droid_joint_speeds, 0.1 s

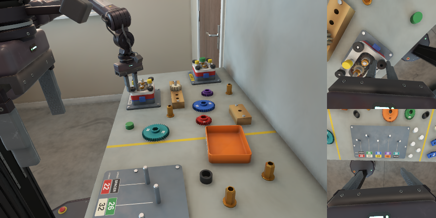R joints 14 137 -9 117 -74 44 113, 340 -437 313, 0 0 -100, 0 -100 0, 110. L joints 106 45 -117 113 -72 5 94, 435 189 90, 0 0 -100, -89 -46 0, 26. Torso joints 766. Base. Camera 483 -712 470, 8 87 -49, 99 -14 -9

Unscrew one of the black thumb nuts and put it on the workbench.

[-0.01, 0.00, 0.00, 0.00, 0.00, -0.01, 0.00, 0.00, 0.09, -0.05, -0.12, 0.00, 0.07, 0.04, 2.25, 0.84, 0.001, 0.000, 0.000, 0.00]
